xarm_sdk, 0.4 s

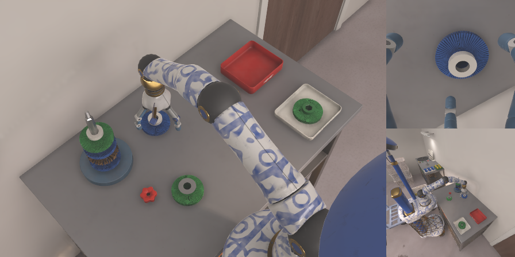R 673 -82 71, 2 -1 -100, 97 22 2, 128, tips 0 -72 147, 62 36 147, -63 36 147. Base. Camera 1 375 1232, 41 -36 -84, -70 -71 -3
arm.set_servo_cartesian([672.9, -82.1, 71.2, 179.0, 0.6, 102.9])
arm.set_gripper_position(767)
arm.move_thumb(0.0, -72.3, 146.7)
arm.move_index(62.3, 35.8, 146.5)
arm.move_middle(-62.6, 36.1, 146.5)
base.move(0.0, 0.0, 0.0)

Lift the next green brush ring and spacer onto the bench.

arm.set_servo_cartesian([628.5, -27.1, 122.1, 171.2, 0.2, 102.4])
arm.set_gripper_position(769)
arm.move_thumb(0.0, -72.2, 146.7)
arm.move_index(62.6, 35.8, 146.4)
arm.move_middle(-62.7, 36.4, 146.5)
base.move(-0.2, 0.0, 0.0)
